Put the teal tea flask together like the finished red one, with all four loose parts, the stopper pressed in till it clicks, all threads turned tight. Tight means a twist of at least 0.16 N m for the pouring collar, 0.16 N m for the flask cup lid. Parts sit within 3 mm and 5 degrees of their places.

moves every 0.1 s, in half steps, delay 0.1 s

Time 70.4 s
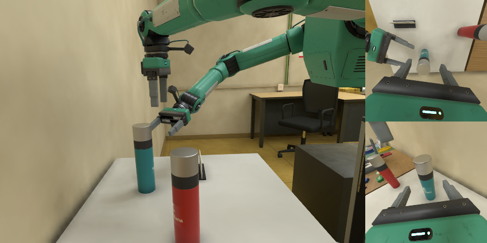C513 R478551437448534422417500556088e560498546 L484524416500600501479501402076e534467338

R504496502 Le499498503
hold
hold
hold
hold
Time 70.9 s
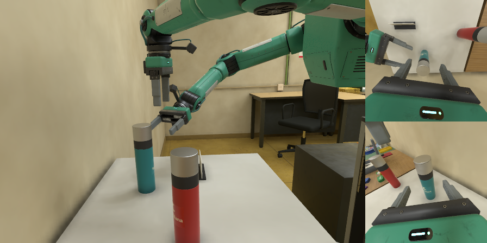C513 R478551437448534422417500556088e561497548 L485524416500600501479500402076e535467337

hold
hold
hold
hold
hold
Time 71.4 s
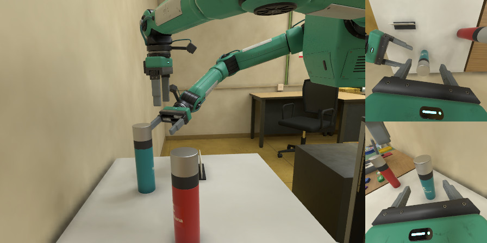C513 R478551437448534422417500556088e561497548 L485524416500600501479500402076e535467337

done
